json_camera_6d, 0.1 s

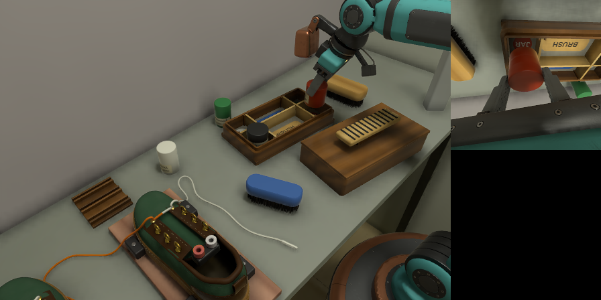R 240 -168 939, -25 54 80, -62 55 -56, 53. Camera 629, -4 -74 -67
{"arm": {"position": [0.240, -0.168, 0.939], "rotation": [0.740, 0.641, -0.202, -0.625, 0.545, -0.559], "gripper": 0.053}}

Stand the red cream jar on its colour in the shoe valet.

{"arm": {"position": [0.241, -0.149, 0.956], "rotation": [0.740, 0.642, -0.201, -0.625, 0.546, -0.558], "gripper": 0.047}}
